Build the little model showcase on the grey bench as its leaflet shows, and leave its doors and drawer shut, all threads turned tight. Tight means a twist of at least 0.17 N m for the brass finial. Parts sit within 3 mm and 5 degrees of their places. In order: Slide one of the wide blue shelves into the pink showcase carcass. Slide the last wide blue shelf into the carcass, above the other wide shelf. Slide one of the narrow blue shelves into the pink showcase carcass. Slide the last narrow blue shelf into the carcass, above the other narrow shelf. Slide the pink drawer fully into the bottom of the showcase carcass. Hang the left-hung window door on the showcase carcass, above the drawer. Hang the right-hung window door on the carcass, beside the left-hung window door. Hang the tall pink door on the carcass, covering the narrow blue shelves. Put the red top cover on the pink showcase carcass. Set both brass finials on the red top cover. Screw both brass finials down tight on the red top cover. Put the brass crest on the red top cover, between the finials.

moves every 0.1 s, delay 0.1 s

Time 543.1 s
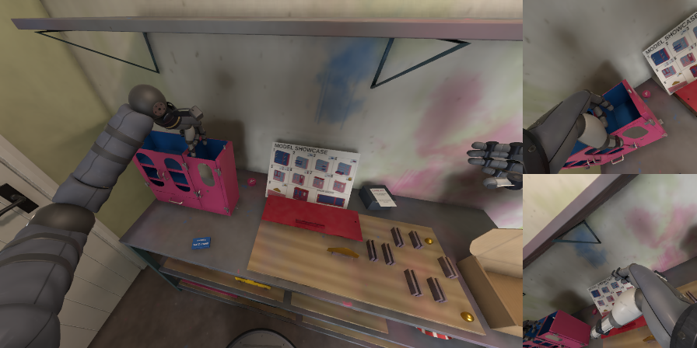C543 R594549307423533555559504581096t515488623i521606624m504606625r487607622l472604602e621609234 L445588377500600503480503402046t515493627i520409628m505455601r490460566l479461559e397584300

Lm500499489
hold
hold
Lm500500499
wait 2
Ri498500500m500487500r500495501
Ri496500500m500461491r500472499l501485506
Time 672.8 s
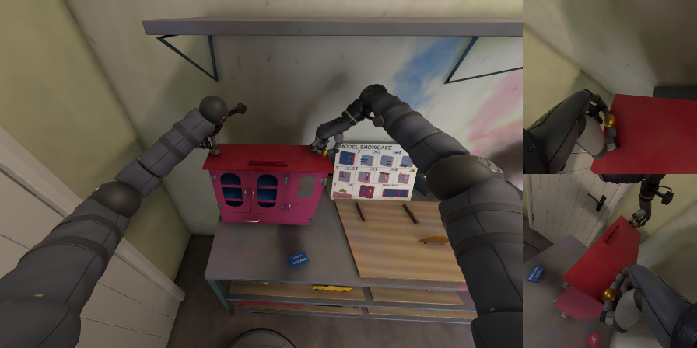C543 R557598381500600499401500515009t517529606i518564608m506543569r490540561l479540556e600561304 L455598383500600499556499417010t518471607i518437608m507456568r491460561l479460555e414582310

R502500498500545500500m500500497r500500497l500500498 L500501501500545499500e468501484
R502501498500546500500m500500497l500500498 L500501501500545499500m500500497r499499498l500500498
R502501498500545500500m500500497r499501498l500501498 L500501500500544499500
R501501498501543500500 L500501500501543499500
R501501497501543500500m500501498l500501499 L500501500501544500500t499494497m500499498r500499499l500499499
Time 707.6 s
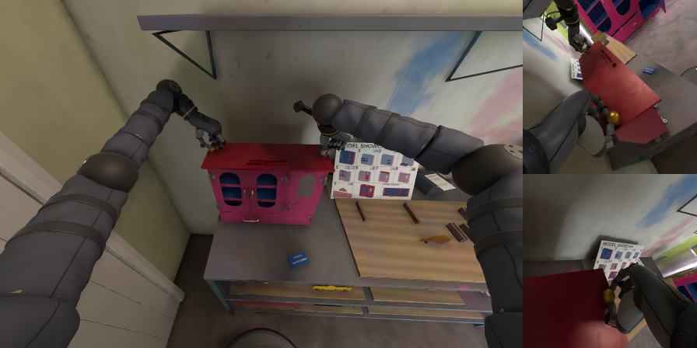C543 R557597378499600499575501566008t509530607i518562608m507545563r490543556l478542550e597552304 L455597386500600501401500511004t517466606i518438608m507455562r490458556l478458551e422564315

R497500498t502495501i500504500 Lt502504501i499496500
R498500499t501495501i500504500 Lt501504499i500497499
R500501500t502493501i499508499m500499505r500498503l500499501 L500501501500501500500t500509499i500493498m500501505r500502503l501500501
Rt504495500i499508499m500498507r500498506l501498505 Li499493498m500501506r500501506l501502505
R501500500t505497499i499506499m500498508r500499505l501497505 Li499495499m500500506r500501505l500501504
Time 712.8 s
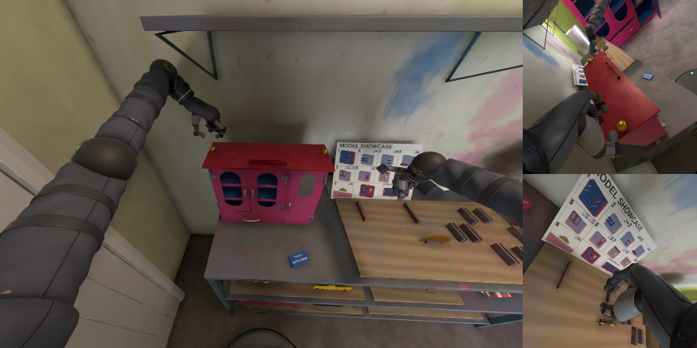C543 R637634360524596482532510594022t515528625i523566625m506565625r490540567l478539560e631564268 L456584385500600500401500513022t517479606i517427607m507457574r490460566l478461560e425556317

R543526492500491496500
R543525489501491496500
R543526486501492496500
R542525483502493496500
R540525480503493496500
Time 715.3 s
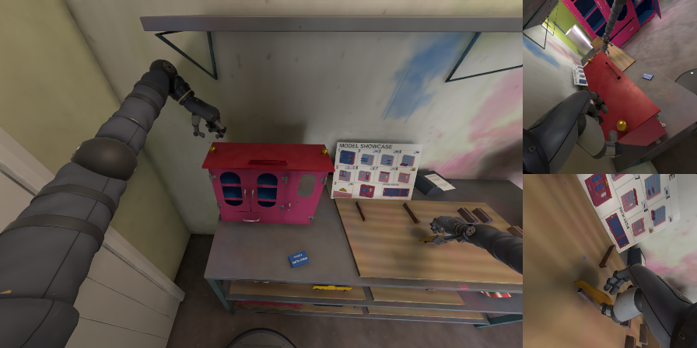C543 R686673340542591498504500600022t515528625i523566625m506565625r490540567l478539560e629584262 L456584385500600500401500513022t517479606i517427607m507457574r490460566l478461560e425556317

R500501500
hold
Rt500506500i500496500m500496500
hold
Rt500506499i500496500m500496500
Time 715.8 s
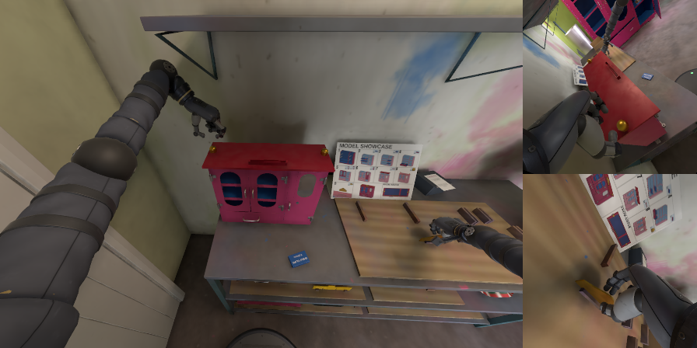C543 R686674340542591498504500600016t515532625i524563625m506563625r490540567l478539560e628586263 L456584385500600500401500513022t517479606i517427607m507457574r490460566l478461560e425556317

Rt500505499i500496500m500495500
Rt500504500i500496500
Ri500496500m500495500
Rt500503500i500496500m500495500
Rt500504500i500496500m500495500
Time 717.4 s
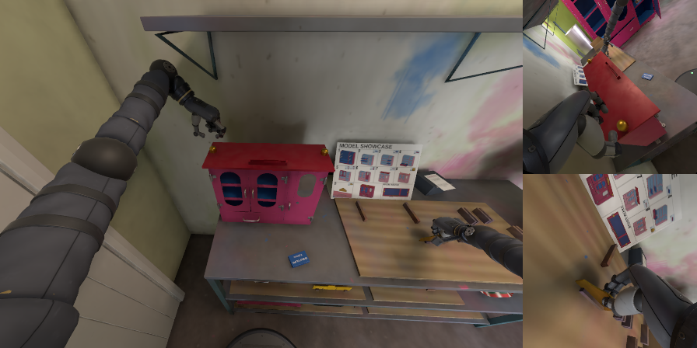C543 R686674340542591498504500600000t515540625i523553625m506553626r490540560l479539555e628586263 L456584385500600500401500513022t517479606i517427607m507457574r490460566l478461560e425556317

R500498500r500501497l500501498
R500495500
R499489501
R496483502t502513495r499501499l500501498e508479499
R491476506500499500500e509472500
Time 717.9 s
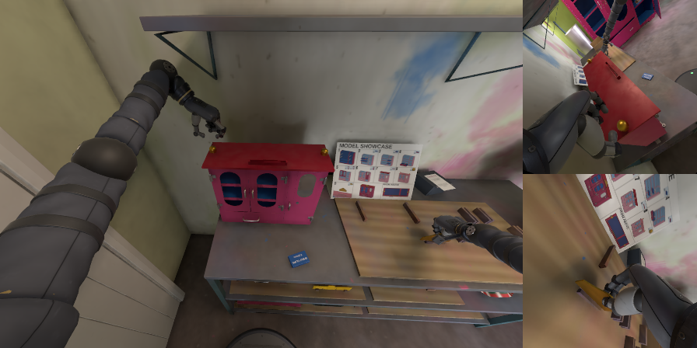C543 R685670341542591498504500600000t515540625i523554626m506553626r490541557l479541552e630580262 L456584385500600500401500513022t517479606i517427607m507457574r490460566l478461560e425556317

R484472510499498500500
R477470514499497501500r500501499l500501499
R470469519499496501500
R466468521499496501500
R465468522499495500500
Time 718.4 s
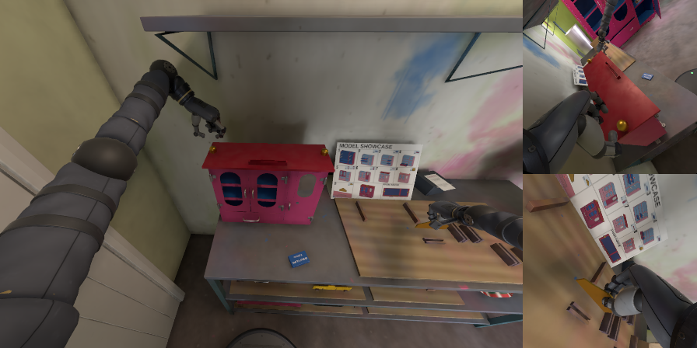C543 R672654349541591500498502600000t515540624i523554626m506553626r490542556l478542551e634568261 L456584385500600500401500513022t517479606i517427607m507457574r490460566l478461560e425557317

R465467521498495500500
R463467520498495501500
R465469517499496501500
R469472515499496500500
R476478511499497500500
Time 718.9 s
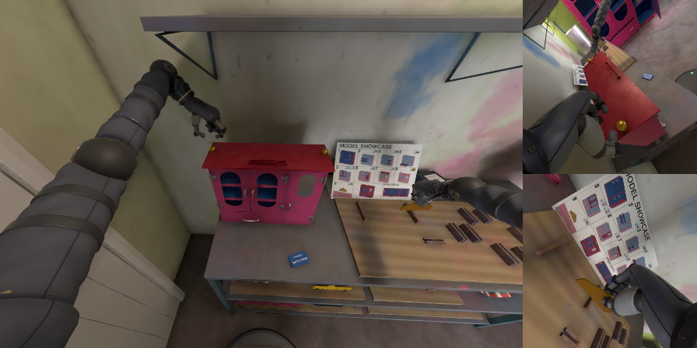C543 R654637359541591501489504599000t515540624i523554626m506553626r490542556l478542551e634563261 L456584385500600500401500513022t517479606i517427607m507457574r490460566l478461560e425557317

R484485507
R491492504500499501500
hold
hold
hold
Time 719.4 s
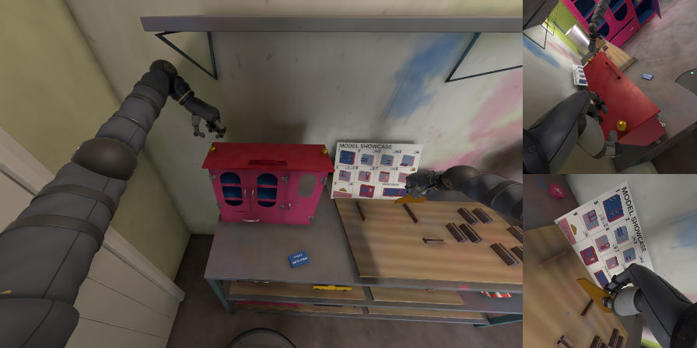C543 R649633362541591501487504599000t515540624i523554626m506553626r490542556l478542551e634562262 L456584385500600500401500513022t517479606i517427607m507457574r490460566l478461560e425557317

R495497500
R489494500
R480489499500501501500
R473485498500502501500
R464480498500503502500e501492499
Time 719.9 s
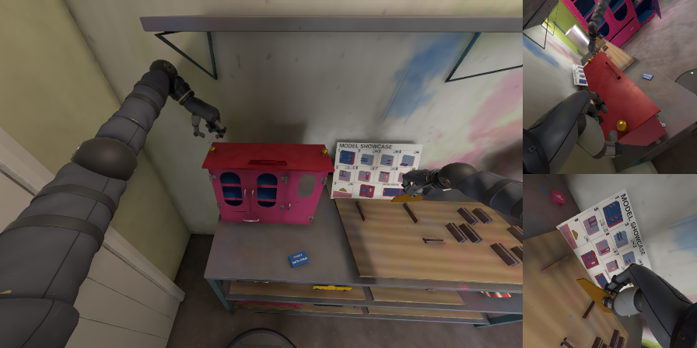C543 R641629361540592501489504599000t515540624i523554626m506553626r490542556l478542551e634561261 L456584385500600500401500513022t517479606i517427607m507457574r490460566l478461560e425557317

R458477497500503502500e500491502
R454474496500503502500
R452473494500504502500
R452471492500503502500
R453471490500503501500
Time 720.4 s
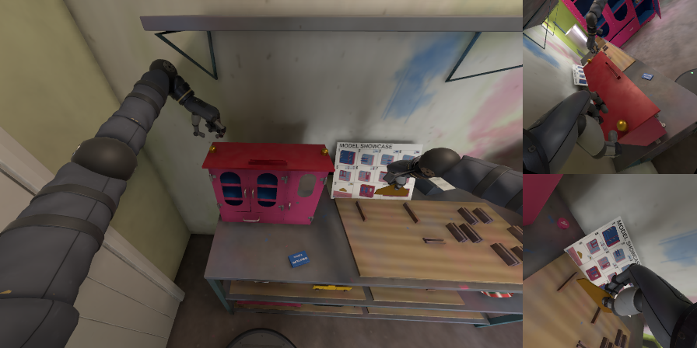C543 R619617359537593499494503600000t516540624i523554626m506553626r490542556l478542551e634558262 L456584385500600500401500513022t517479606i517427607m507457574r490460566l478461560e425556317

R454471488500503501500t501512495r500501499
R455471487500502501500e495489511
R455471486500502501500
R454471485
R453472485500501501500
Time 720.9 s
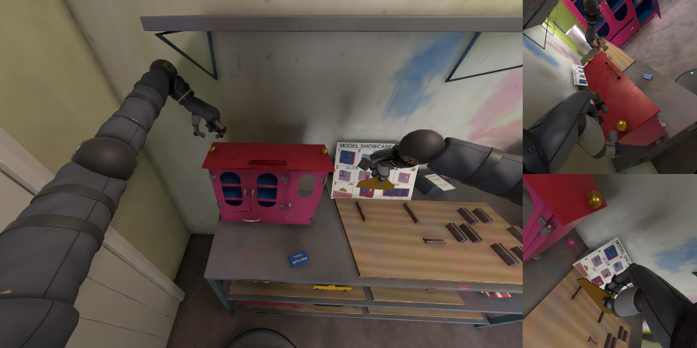C543 R591599351535594499499502600000t515540624i523554626m506553625r490543555l478542550e631552269 L456584385500600500401500513022t517479606i517427607m507457574r490460566l478461560e425556317

R453473486
R453474488500501500500e482485528
R452475491e477480531
R450478494500501499500
R448480497501500499500
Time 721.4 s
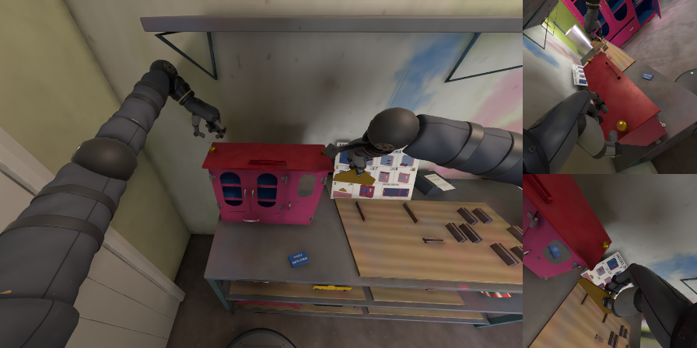C543 R568587346535594499500501600000t515540624i523554626m506553625r490543555l478542550e623546280 L456584385500600500401500513022t517479606i517427607m507457574r490460566l478461560e425556317

R447483502501500499500
R447486506501500499500
R447489510501499498500e454486533
R448491514501498498500e451486529
R448494518501499498500e450491526
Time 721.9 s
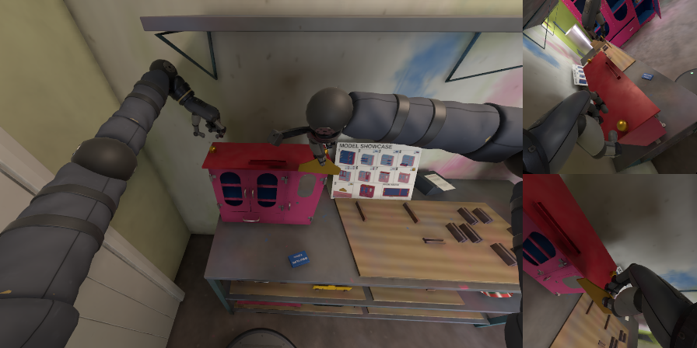C543 R540579349538592501499499600000t515540624i523554626m506553625r490543555l478542550e602538299 L456584385500600500401500513022t517479606i517427607m507457574r490460566l478461560e425557317

R449496520501499499500e450495522
R451498521502498499500e451497518
R455499522502498498500e453498514
R462500519t500512496e458500510
R469500516501499499500e467501506
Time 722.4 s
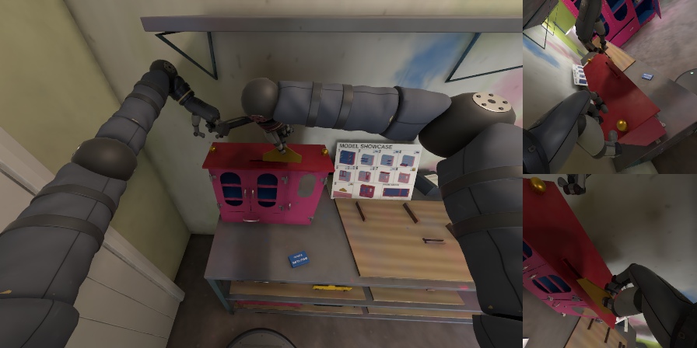C543 R512578361541591504497497600000t515540624i523554626m506553625r490543555l478542550e571535312 L456584385500600500401500513022t517479606i517427607m507457574r490460566l478461560e425557317

R479500511
R488500507501499500500
R495500503
hold
R501499499501500500500
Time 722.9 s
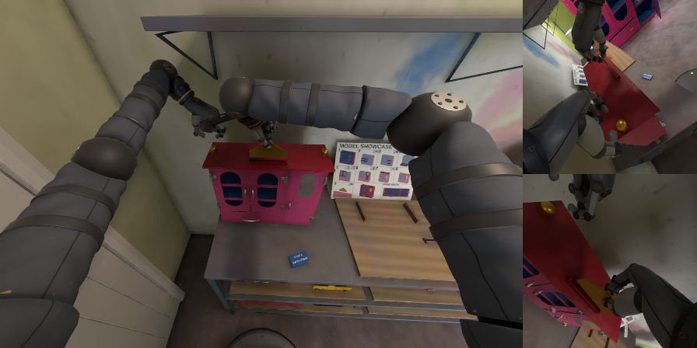C543 R505578365542591505496497600000t515540624i523554626m506553625r490543555l478542550e563535313 L456584385500600500401500513022t517479606i517427607m507457574r490460566l478461560e425556317

hold
R500499500
R500501500
R500503500501500500500
R500505500502499500500
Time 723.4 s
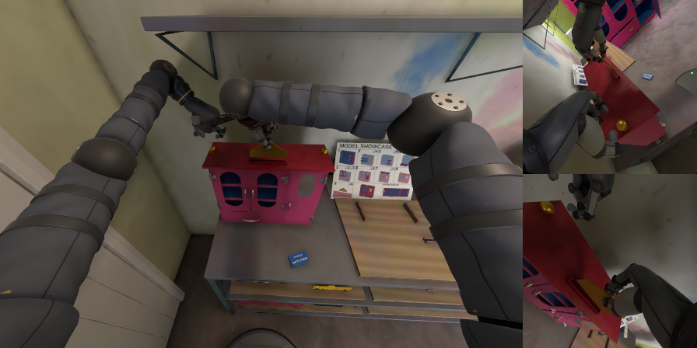C543 R505579365542591506496495600000t515540624i523554626m506553625r490543555l478542550e563536313 L456584385500600500401500513022t517479606i517427607m507457574r490460566l478461560e425557317

R500506499502499500500
R500505499502499500500
R500503500
R500502500
hold
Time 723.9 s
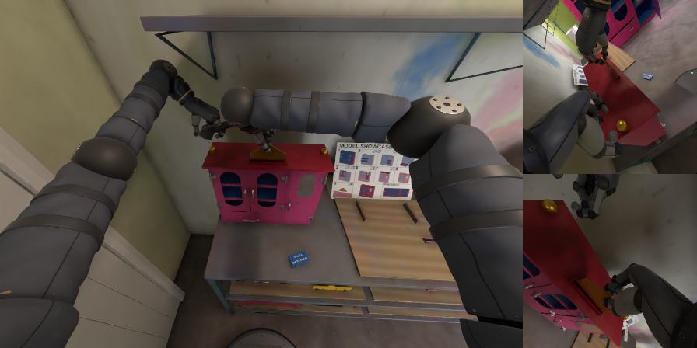C543 R505581365542590509494493600000t515540624i523554626m506553625r490543555l478542550e564537313 L456584385500600500401500513022t517479606i517427607m507457574r490460566l478461560e425557317

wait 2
R500499499
R500499498
R500498498500499500500
R500498498
hold
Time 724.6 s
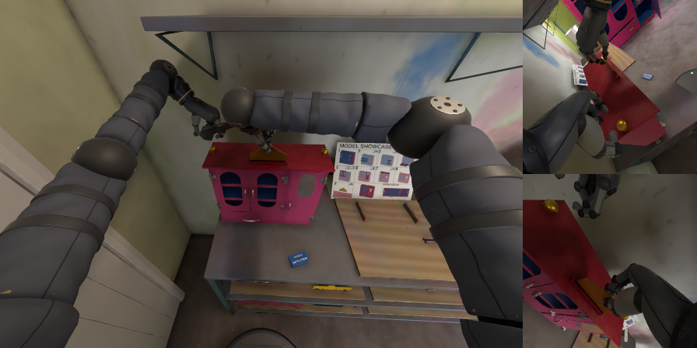C543 R505581364542590509493493600000t515540624i523554626m506553625r490543555l478542550e564537313 L456584385500600500401500513022t517479606i517427607m507457574r490460566l478461560e425557317

hold
hold
R500500500501500501500
R501501500
R501503500500499501500
R500504500
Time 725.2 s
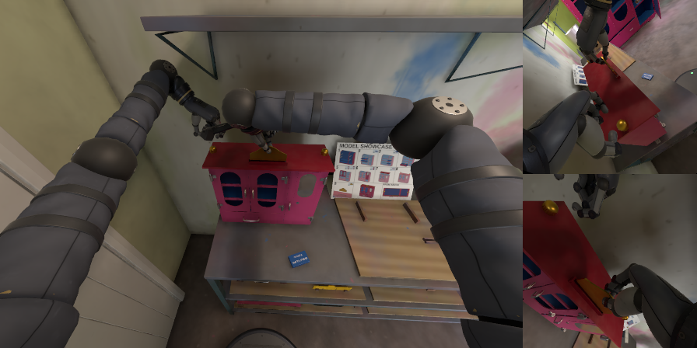C543 R505581365541591510493492599000t515540624i523554626m506553625r490543555l478542550e565537313 L456584385500600500401500513022t517479606i517427607m507457574r490460566l478461560e425557317

R500504500
R500505500501500500500
R500507499
R500507499
R500505500
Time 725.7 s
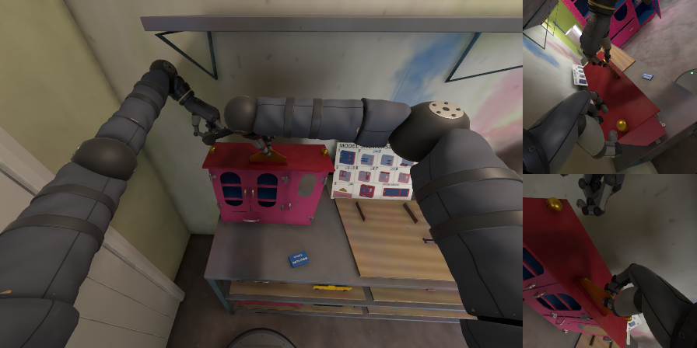C543 R505585365540591511493491599000t515540624i523554626m506553625r490543555l478542550e566539314 L456584385500600500401500513022t517479606i517427607m507457574r490460566l478461560e425557317

R500503500
hold
hold
R500501499t501508497i500496498m499495497
Rt500503499i500499499m500498499
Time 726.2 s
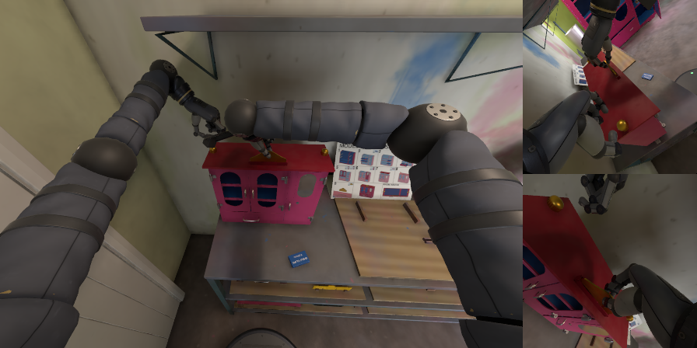C543 R505586365540591511493491599000t515540624i523554625m506552625r490543555l478542550e566540314 L456584385500600500401500513022t517479606i517427607m507457574r490460566l478461560e425556317

Rt500499500i500501500m500501500
Rt500498500i500502500m500503500
Rt500497500i500503500m500504500
Rt500496500i500504500m500504500
Rt500491500i500510500m500510500r500499504l500498504
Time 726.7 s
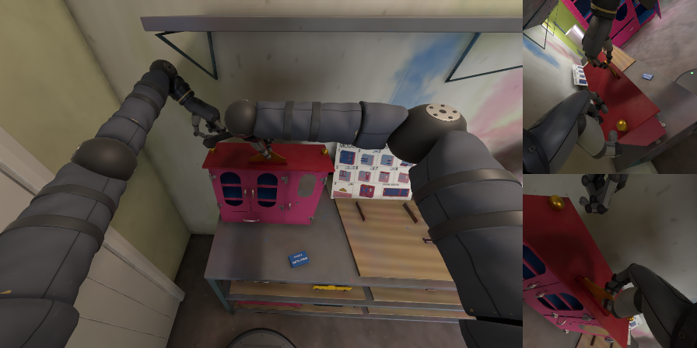C543 R505586365540591511493491599005t515537624i523556625m506556625r490543555l478542550e566540314 L456584385500600500401500513022t517479606i517427607m507457574r490460566l478461560e425557317

R500499500i500508500l500499503
Rr500498507l501498506
Rr500499503l501499502
Rr500500502l500500502
R500496500r500500502l500500502
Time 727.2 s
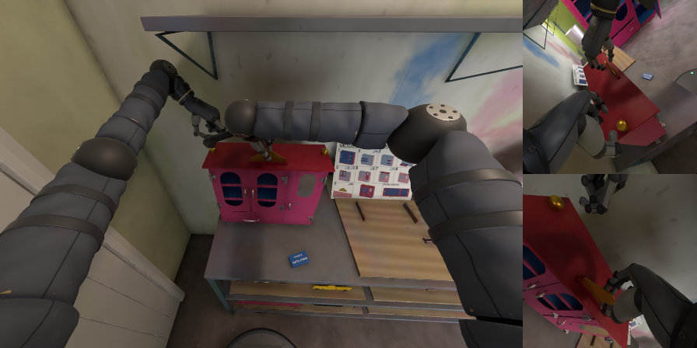C543 R505586365540591511493491599022t515528624i523565625m506565625r490541562l478540556e566540314 L456584385500600500401500513022t517479606i517427607m507457574r490460566l478461560e425557317

R499492499l500500503
R498485498r500500502l500500502e498490498
R497480497r500500502l500500501e497487497
R496478493r500500502l501500501e497487497
R496480486e498488497
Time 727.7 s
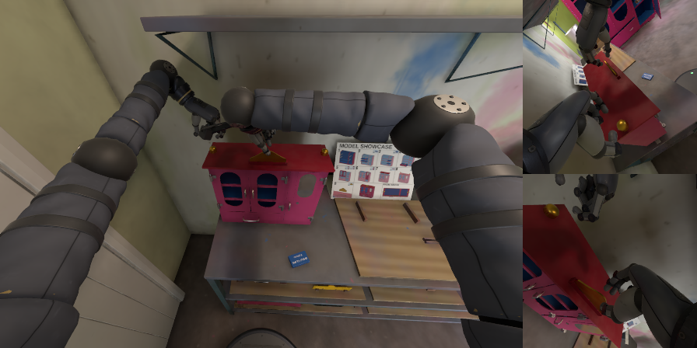C543 R504579364540591511493491599022t515528624i523565625m506565625r490541565l478540559e565536313 L456584385500600500401500513022t517479606i517427607m507457574r490460566l478461560e425557317

R497483478
R498489470l500499501
R498492465e502482493
R498495463e501472489
R499496465e499469487
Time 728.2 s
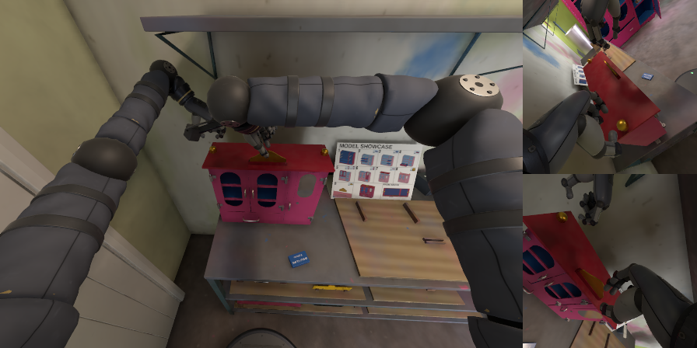C543 R502572347540591512492491599022t515528624i523565625m506565625r490541566l479539560e565526309 L456584385500600500401500513022t517479606i517427607m507457574r490460566l478461560e425556317

R499497469e498471486
R499498478e498481490
R499499487e499492496
R500500495
hold
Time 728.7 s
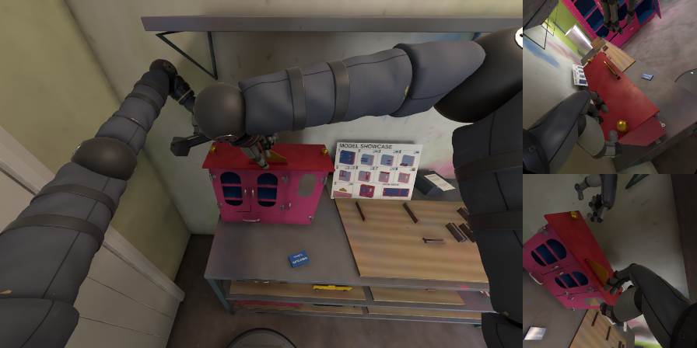C543 R502571337540591511493491599022t515528624i523565625m506565625r490541566l479539560e565517305 L456584385500600500401500513022t517479606i517427607m507457574r490460566l478461560e425556317

hold
hold
R500499494t500496500i500505500m500505500e500496498 L500499494t499504500i499496500
R499499489t500487500i500513500m500513500e498490494 L499499488t498511508i498488511
R498500480t500480500i500520500m500521500e496485491 L498500479t499514515i499485517e470520490
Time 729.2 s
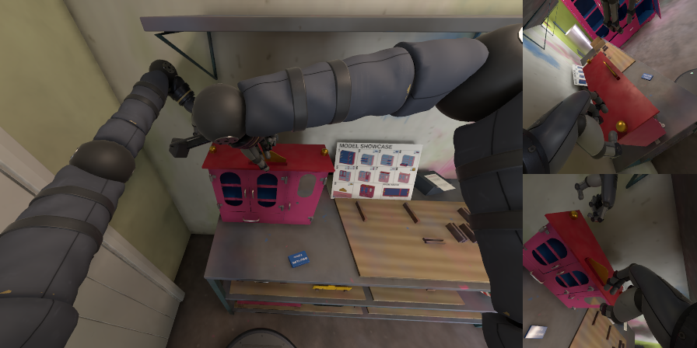C543 R502571335540591511493491599027t515526624i523568625m506568625r490541566l479539560e564517305 L456584383500600500401500513025t517481607i516425608m507457574r490460566l478461560e423558317

R498500473t500481500i500519500m500519500e496485491 L498500471500500500500t500512515
R498499468e494480488 L498500465t499506508
R498499467t500494500e493480487 L499500463t499502503
R499499469e493486490 L500500463
R500500472e493486489 L499499465t500501501
